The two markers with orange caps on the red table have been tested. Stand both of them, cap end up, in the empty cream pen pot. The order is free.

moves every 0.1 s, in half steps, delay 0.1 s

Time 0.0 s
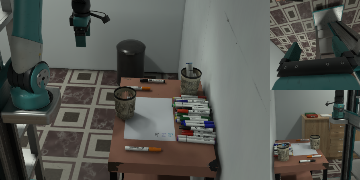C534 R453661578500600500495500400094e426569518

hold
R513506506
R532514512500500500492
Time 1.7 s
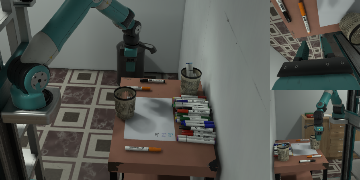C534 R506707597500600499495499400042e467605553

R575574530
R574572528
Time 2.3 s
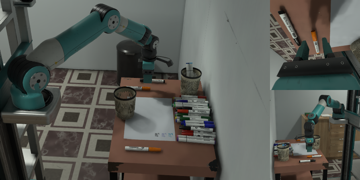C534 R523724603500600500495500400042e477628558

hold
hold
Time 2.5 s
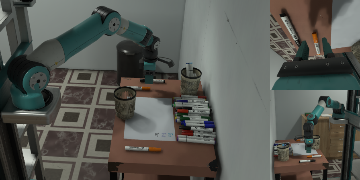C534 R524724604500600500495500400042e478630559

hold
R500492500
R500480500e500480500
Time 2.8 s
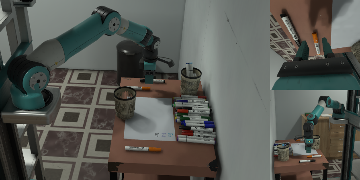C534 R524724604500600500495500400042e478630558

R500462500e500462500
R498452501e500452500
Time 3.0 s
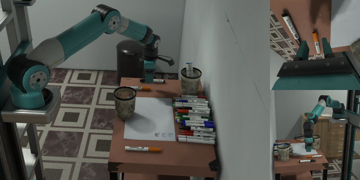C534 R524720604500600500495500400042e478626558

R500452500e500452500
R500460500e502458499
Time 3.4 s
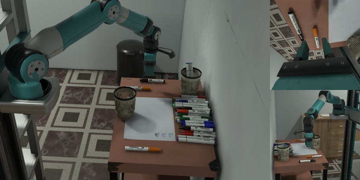C534 R524712604500600500495500400042e478618558

hold
hold
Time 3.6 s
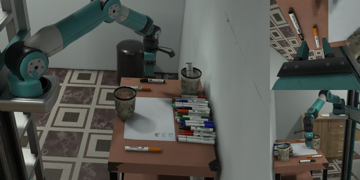C534 R524712604500600500495500400042e478618559

hold
hold
R500514500
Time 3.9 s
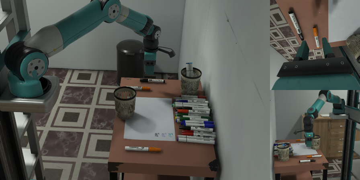C534 R524712604500600500495500400042e478618558

R500530500
R500548500
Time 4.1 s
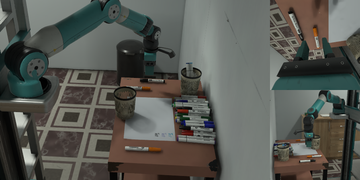C534 R524713604500600500495500400042e478618559

R500554500500498500500
R500548500
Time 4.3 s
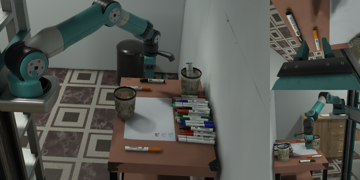C534 R524720604500600500495500400042e479624560

R501530502
R500514500
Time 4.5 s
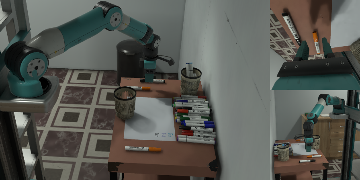C534 R524724604500600500496500400042e480627560

R500504500
hold
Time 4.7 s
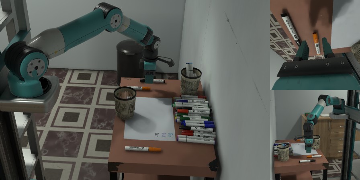C534 R524724604500600500496500400042e480627560

hold
R504518499
R509538499
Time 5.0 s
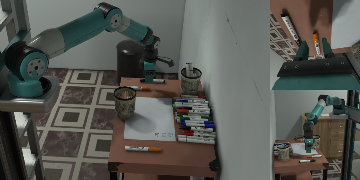C534 R525725604500600500496500400042e480629560

R511550498
R510548501
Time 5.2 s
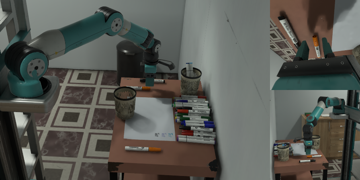C534 R526729604500600500496500400042e480631560

R510542501
R507532500
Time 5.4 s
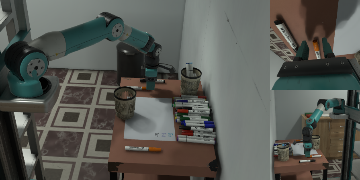C534 R527735604500600500496500400042e481639560

R504518499
R500510500
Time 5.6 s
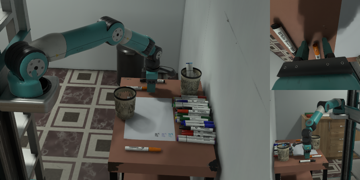C534 R527737604500600500496500400042e481641560

R500504500
hold
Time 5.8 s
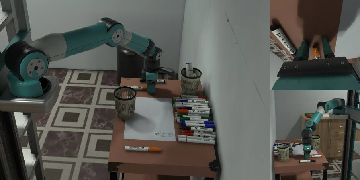C534 R527738604500600500496500400042e481642560

R501500502500500500460
R500500500500500500460
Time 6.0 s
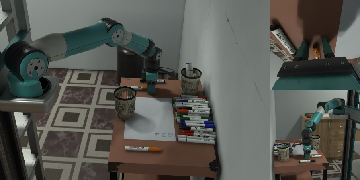C534 R527738604500600500496500400039e481643560

R500500500500500500473
hold
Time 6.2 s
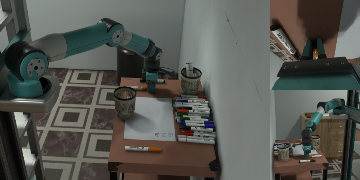C534 R527738604500600500496500400016e481643560

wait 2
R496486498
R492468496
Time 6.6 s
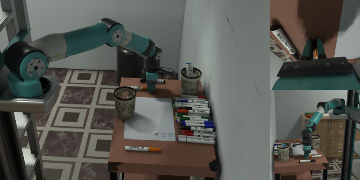C534 R527738604500600500496500400016e481642560

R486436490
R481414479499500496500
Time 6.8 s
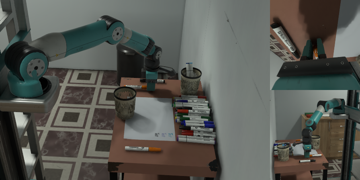C534 R526734603500600500496500400017e481634560

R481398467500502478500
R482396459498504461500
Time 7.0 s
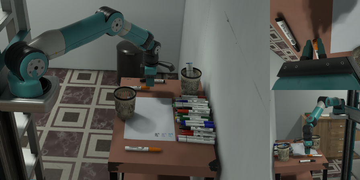C534 R525727602501600500496500400011e480628559

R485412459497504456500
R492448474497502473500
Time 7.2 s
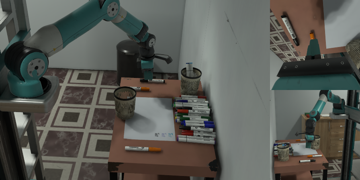C534 R523714596518598500494501400000e472607559

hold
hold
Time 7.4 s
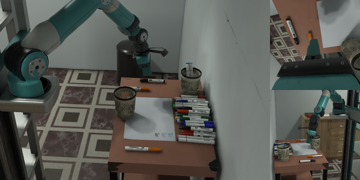C534 R522710594526597499494500400000e471604558

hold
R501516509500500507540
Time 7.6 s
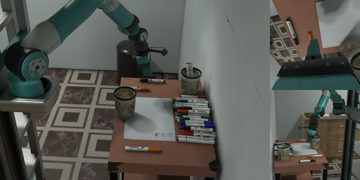C534 R522710594526597498494500400000e471604558

R502534518502500513540
R506554527501500523532
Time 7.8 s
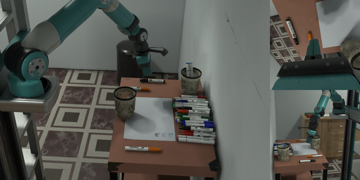C534 R522712595523597498494500400021e473608559

R507564532502502528500
R509576528503502529500
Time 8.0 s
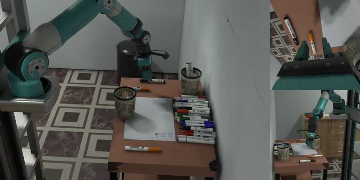C534 R523717598514599499493500400043e476617560

R509574521502500525500
R511566512503500515500
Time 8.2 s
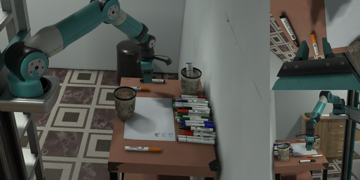C534 R524723601507600499493500400043e478622560

R510556508
R508540502
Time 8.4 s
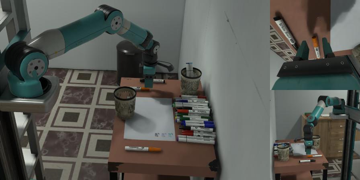C534 R525732602500600500493500400043e481634560

R506530501
R506518501
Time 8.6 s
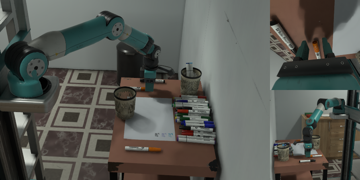C534 R526736602500600500493500400043e482638560

R503512501
hold
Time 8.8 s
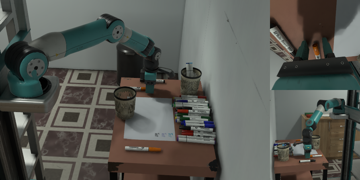C534 R526737602500600500493500400043e482640560

hold
hold
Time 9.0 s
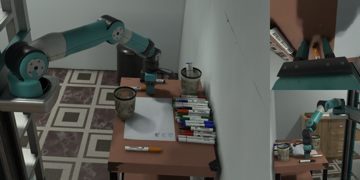C534 R526738602500600500493500400043e482640560

R501500502500500500460
R501500502500500500460
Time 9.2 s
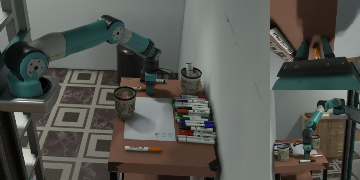C534 R526738602500600500493500400039e482640560

R500500500500500500461
hold
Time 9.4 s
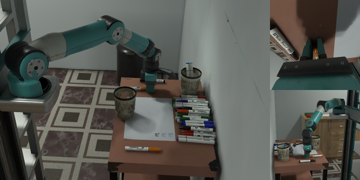C534 R526738602500600500493500400016e482640560

hold
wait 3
R493486500
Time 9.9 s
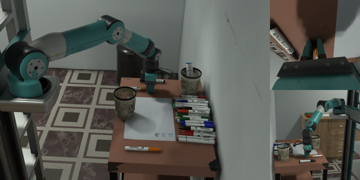C534 R526738602500600500493500400016e482640560

R486470497
R475440491
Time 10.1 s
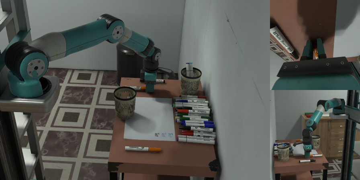C534 R525736602500600501493501400016e482639560

R469418482499500496500
R468398473497502478500
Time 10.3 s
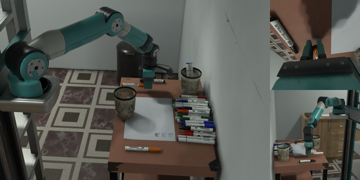C534 R522727601501600501493501400016e480625560

R473398463495502460500
R475398454495504448500
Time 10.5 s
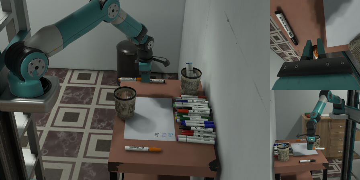C534 R519717597514599500492501400016e474611560

R478398449493504442500
R481400446492504438500
